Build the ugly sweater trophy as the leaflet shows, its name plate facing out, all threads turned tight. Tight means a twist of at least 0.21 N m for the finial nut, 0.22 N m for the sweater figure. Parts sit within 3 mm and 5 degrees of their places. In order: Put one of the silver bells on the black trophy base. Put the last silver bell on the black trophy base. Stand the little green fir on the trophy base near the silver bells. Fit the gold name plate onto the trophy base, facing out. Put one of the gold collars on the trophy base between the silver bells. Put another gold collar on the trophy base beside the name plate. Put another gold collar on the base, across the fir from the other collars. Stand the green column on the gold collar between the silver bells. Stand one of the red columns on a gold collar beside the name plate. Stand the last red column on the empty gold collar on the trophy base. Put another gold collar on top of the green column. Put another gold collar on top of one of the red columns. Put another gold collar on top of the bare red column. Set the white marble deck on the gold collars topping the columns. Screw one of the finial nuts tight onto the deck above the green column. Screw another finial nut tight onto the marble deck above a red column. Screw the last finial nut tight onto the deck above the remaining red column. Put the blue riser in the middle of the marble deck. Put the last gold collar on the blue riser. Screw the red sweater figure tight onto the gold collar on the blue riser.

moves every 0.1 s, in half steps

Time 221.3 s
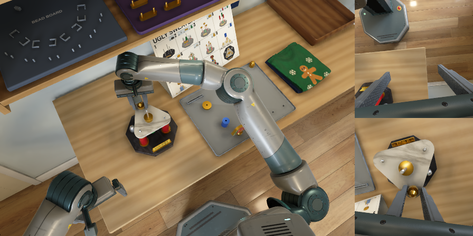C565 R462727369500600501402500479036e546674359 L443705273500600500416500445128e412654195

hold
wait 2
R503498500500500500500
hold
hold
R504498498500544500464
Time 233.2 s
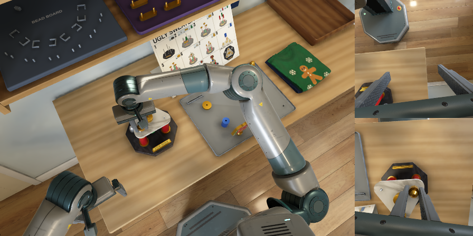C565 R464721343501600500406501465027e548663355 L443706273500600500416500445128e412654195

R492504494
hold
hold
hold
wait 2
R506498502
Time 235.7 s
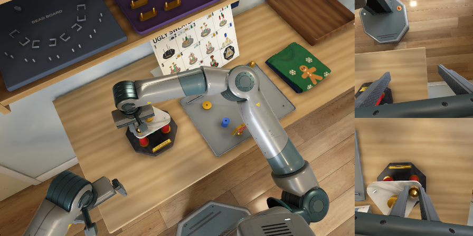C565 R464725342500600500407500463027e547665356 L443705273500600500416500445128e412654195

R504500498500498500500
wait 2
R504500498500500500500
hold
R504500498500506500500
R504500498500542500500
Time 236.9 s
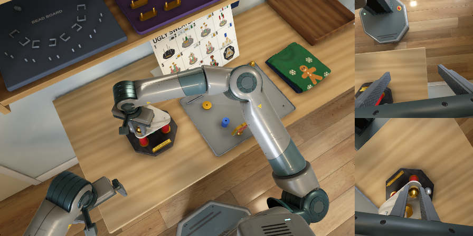C565 R463725342500600500408500540027e548660353 L443705273500600500416500445128e412654195

R504500498500642500500
R504500498500642500500
R504500498500642500500
R504500498500640500500e494464467
R504500498500640500500
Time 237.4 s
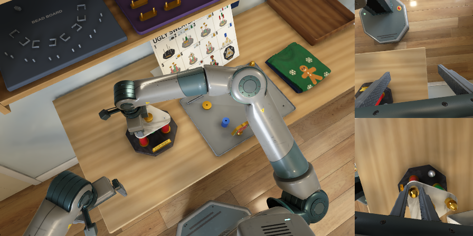C565 R463725343500600500488500599027e549652347 L443705273500600500416500445128e412654195

R504500498500642500500
R504500498500642500500e490462459
R504500498500642500500
R504500498500640500500
R504500498500640500500e485468448
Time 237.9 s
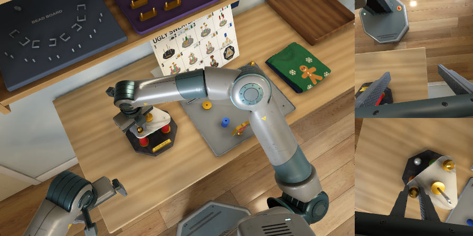C565 R463725343499600500579500562027e548643338 L443705273500600500416500445128e412654196

R504500498500642500500
R504500498500642500500
R504500498500642500500
R504500498500640500500e477474439
R504500498500640500500
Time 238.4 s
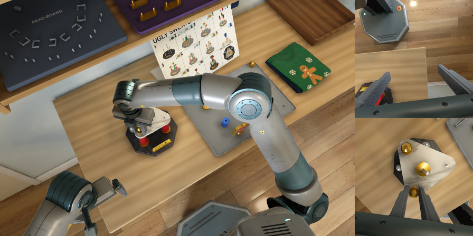C565 R464726343500600500593500464027e545636326 L443705273500600500416500445128e412654196

R504500498500636500500
R504500498500600500500
hold
R504500498500520500500
hold
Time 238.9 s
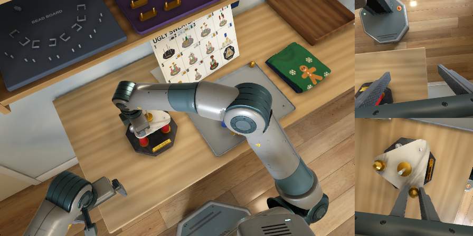C565 R464726343500600500553500415027e542633318 L443705273500600500416500445128e412654196

hold
hold
R504500498500528500500e497506508
R504500498500558500500e500510517
R504500498500580500500e504512525
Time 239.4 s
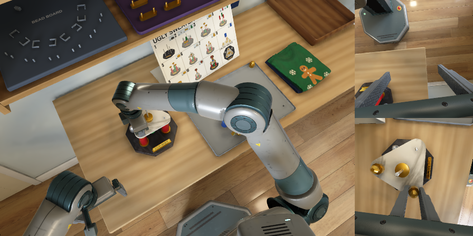C565 R464726343500600501540501408027e542633319 L443705273500600500416500445128e412654196

R504500498500582500500e505514528
R504500498500560500500
hold
hold
hold
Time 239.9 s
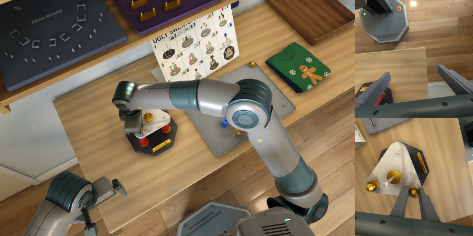C565 R464726343500600501502501400027e543634321 L443705273500600500416500445128e412654196

hold
R504500498500452500510
R504500498500406500509e513526558
R503500500500370500500e520542585
R502498501499360502500
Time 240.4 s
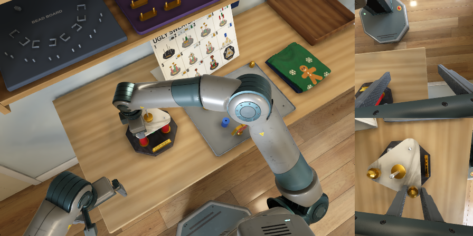C565 R464726342500600500543500410036e546637329 L443705273500600500416500445128e412654196

R500498503499356502500
R502496501500356500500
R501498498500358500500
R503498500500358500500
R503498500499358502500
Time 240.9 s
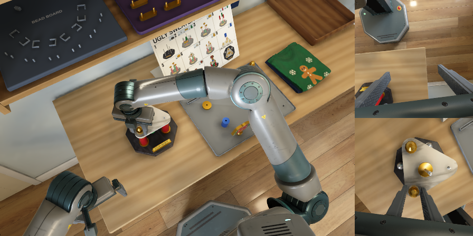C565 R464726342500600500600500493036e548647342 L443705273500600500416500445128e412654195

R502498501499358502500
R501498498500358500500e499542533
R503498500500356500500
R502498497500356500500
R503498500500356500500
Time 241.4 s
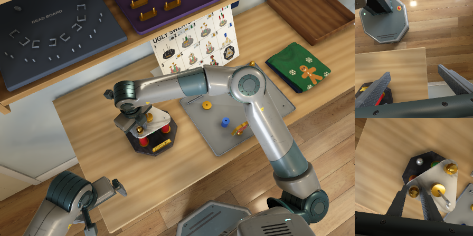C565 R463726342500600500555500584036e548655350 L443705273500600500416500445128e412654195

R503498500499358502500
R503498500499358502500e495536521
R504498498500364500500e495524511
R504498498500368500500
R504498498500370500500
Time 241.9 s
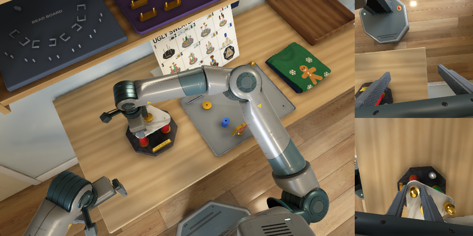C565 R464725342500600500457500590036e548662354 L443705273500600500416500445128e412654195

R503500500500364500500e492530514
R503498500500360500500
R503498500500358500500
R504498498500358500500
R503498500500358500500
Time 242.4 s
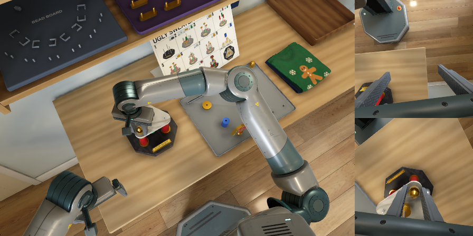C565 R464726342500600500401500511036e547668357 L443705273500600500416500445128e412654195

R503498500500356500500
R504498501500358500500e493526507
R503498500500390500500
R504498498500436500500
hold
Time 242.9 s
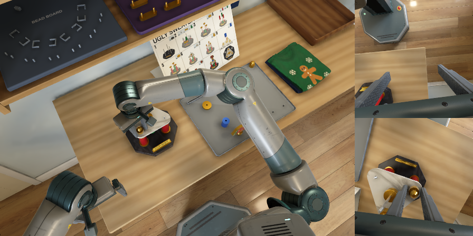C565 R464725342500600500429500430036e546673359 L443705273500600500416500445128e412654195

R503498500
hold
hold
R503498500500546500464
R503498500500592500500
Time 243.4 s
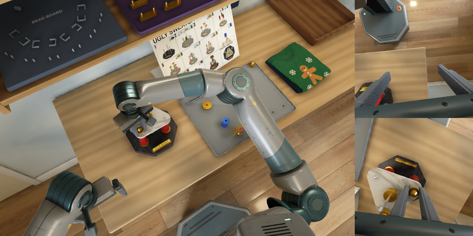C565 R464726342500600500427500431027e546673359 L443705273500600500416500445128e412654195

R503498500500626500500
R503498500500636500500
R503498500500638500500e504470488
R503498500500638500500
R503498500500638500500
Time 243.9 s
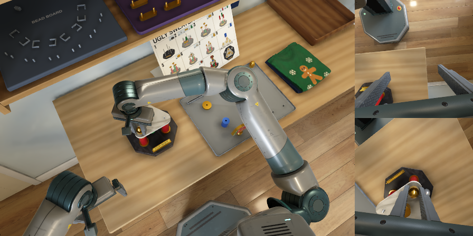C565 R463726342500600500405500531027e547668357 L443705273500600500416500445128e412654195

R503498500500640500500
R504498498500640500500
R506498499500640500500e501468481
R506498499500638500500
R506498499500638500500
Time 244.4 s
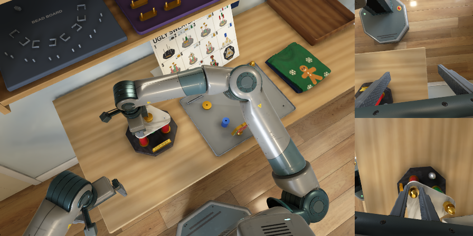C565 R463726343500600500477500597027e548661354 L443706273500600500416500445128e412654195

R506498499500638500500e498464474
R506498499500638500500
R506498499500640500500
R506498499498640499500
R504498498498640499500e495464465
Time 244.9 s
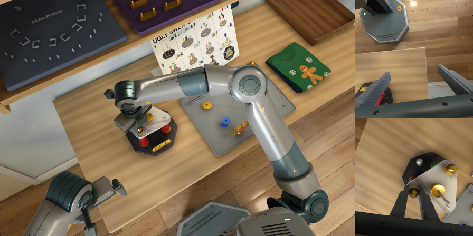C565 R463726343499600500572501570027e549653348 L443705273500600500416500445128e412654195

R505498496500638500500
R505498496500638500500
R505498496500638500500
R505498496500638500500
R505498496500638500500
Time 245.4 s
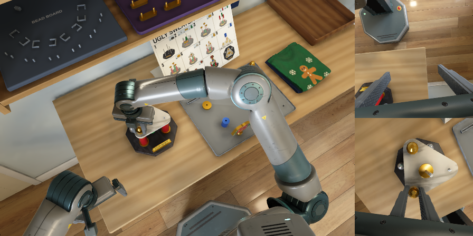C565 R464726343500600500597501475027e548645340 L443705273500600500416500445128e412654196

R505498496500640500500e485466448
R505498496500632500500
R504498498500594500500
hold
hold
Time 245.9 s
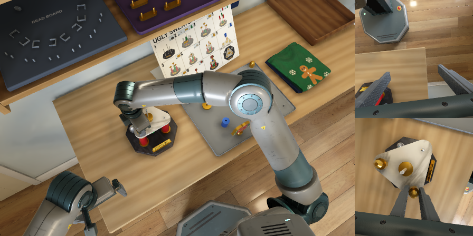C565 R464726343500600500557501418027e547639331 L443705273500600500416500445128e412654196

R502498497500504500500
hold
hold
hold
R502498497500542500500
R502498497500578500500
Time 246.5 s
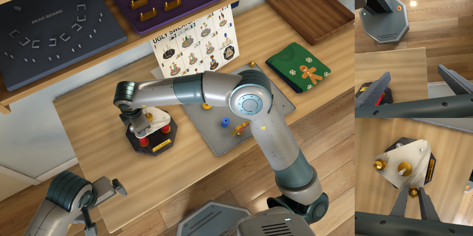C565 R464726343500600500552501415027e546638330 L443705273500600500416500445128e412654195

R504498498500574500500
hold
R504498498500516500500
hold
hold
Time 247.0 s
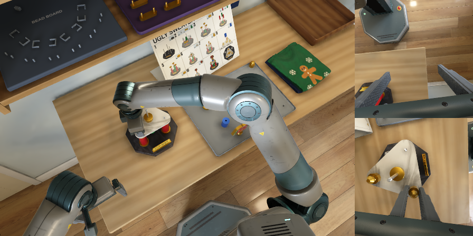C565 R464726343500600501521501402027e545636326 L443705273500600500416500445128e412654195

hold
R501498498500452500510
R501498498500404500500
R503498500500370500500
R503498502500360500500e510536556
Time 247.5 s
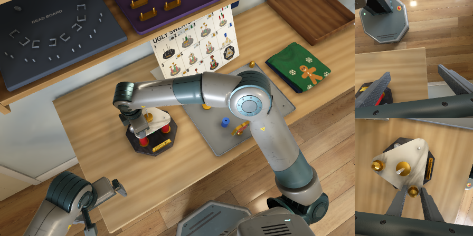C565 R464726342500600501560500420037e546639332 L443705273500600500416500445128e412654195

R502498501500358500500
R503498500500358500500
R501498498500358500500
R503500500500358500500
R503500500499356502500e500542542
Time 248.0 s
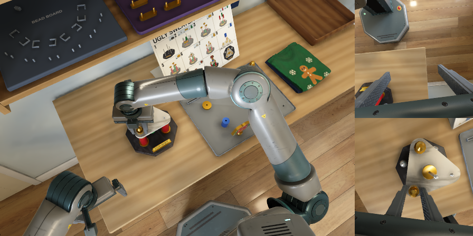C565 R464726342500600500600500502037e548647343 L443705273500600500416500445128e412654195

R503498500499356502500
R503498500500356500500
R503498500500358500500
R501498498500358500500
R501498498500358500500
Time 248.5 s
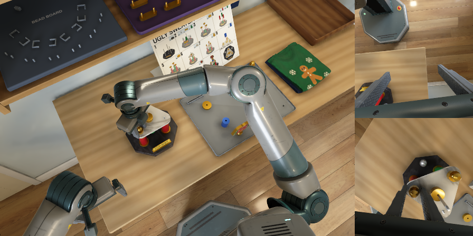C565 R463726342500600500538500592037e549656350 L443705273500600500416500445128e412654195

R503498500500356500500e491540523
R504498498500356500500
R504498498500358500500
R504498498500358500500
R503500500500358500500
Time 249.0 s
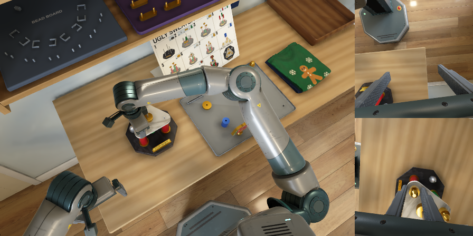C565 R463726342500600500447500585037e548664355 L443705273500600500416500445128e412654195

R504500501500356500500e491534513
R503500500500356500500
R504498498500356500500
R503498500500358500500
R504498501500358500500
